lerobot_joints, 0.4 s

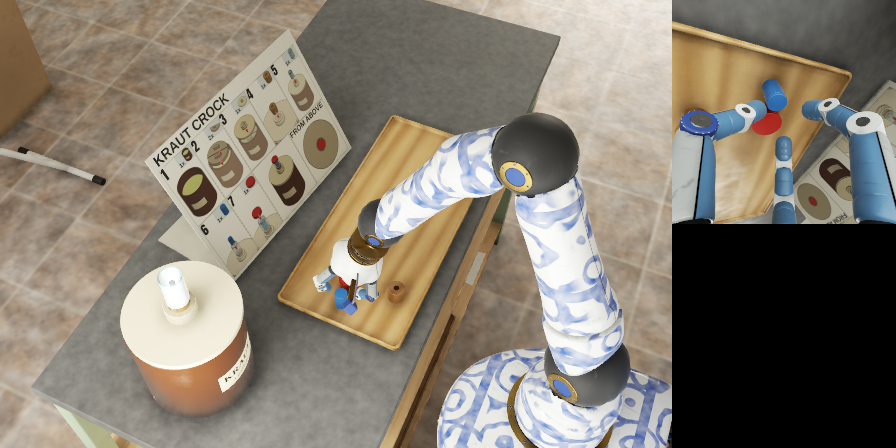R joints 23 22 11 129 -18 12 17, 477 -95 928, 31 -6 -95, 92 -22 31, 39, tips 0 -28 146, 24 14 146, -24 13 146. Torso joints 570. Base. Camera 154 560 2068, 27 -54 -80, -90 -43 -2
{"j1.pos": 23.0, "j2.pos": 21.9, "j3.pos": 11.1, "j4.pos": 128.9, "j5.pos": -17.9, "j6.pos": 11.8, "j7.pos": 16.9, "grip.pos": 27, "thumb_x.pos": 0.0, "thumb_y.pos": -27.6, "thumb_z.pos": 146.4, "index_x.pos": 23.9, "index_y.pos": 14.1, "index_z.pos": 146.5, "middle_x.pos": -23.6, "middle_y.pos": 13.4, "middle_z.pos": 146.4, "t1.pos": 570.0, "forward.pos": 0.0, "left.pos": 0.0, "turn_left.pos": 0.0}

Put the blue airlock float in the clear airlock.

{"j1.pos": 22.3, "j2.pos": 22.6, "j3.pos": 10.4, "j4.pos": 128.8, "j5.pos": -18.2, "j6.pos": 11.3, "j7.pos": 17.3, "grip.pos": 28, "thumb_x.pos": 0.0, "thumb_y.pos": -27.6, "thumb_z.pos": 146.4, "index_x.pos": 24.7, "index_y.pos": 14.8, "index_z.pos": 146.2, "middle_x.pos": -23.9, "middle_y.pos": 13.5, "middle_z.pos": 146.5, "t1.pos": 570.0, "forward.pos": 0.0, "left.pos": 0.0, "turn_left.pos": 0.0}
